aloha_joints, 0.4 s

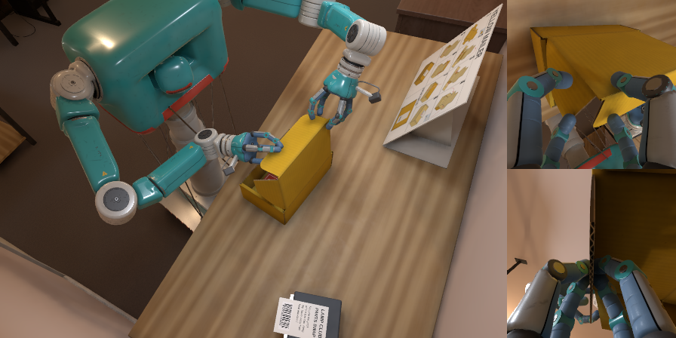R joints 61 37 -80 114 -45 -72 -38, 529 -36 215, 91 35 24, -5 66 -74, 1, tips 0 -7 122, 8 0 123, 0 8 123, -7 0 123. L joints 77 37 -42 65 -80 92 3, 565 112 220, -8 -55 -83, 78 -56 29, 55, tips 0 35 123, 34 0 123, 0 -34 123, -34 0 123. Torso joints 389. Base. Camera 890 -416 939, -43 34 -83, 75 66 -12
[1.350, 0.638, -0.733, 1.134, -1.404, 1.605, 0.048, 0.44, 0.000, 0.035, 0.123, 0.034, 0.000, 0.123, 0.000, -0.034, 0.123, -0.034, 0.000, 0.123, 1.071, 0.641, -1.398, 1.996, -0.783, -1.257, -0.664, 0.01, 0.000, -0.007, 0.122, 0.008, 0.000, 0.123, 0.000, 0.008, 0.123, -0.007, 0.000, 0.123, 0.389, 0.000, 0.000, 0.000]

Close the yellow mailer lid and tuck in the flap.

[1.319, 0.656, -0.722, 1.220, -1.448, 1.560, 0.062, 0.44, 0.000, 0.035, 0.124, 0.035, 0.000, 0.123, 0.000, -0.034, 0.124, -0.035, 0.000, 0.123, 1.064, 0.648, -1.410, 2.014, -0.794, -1.272, -0.665, 0.07, 0.000, -0.011, 0.123, 0.013, 0.000, 0.123, 0.000, 0.012, 0.123, -0.012, 0.000, 0.124, 0.389, 0.000, 0.000, 0.000]
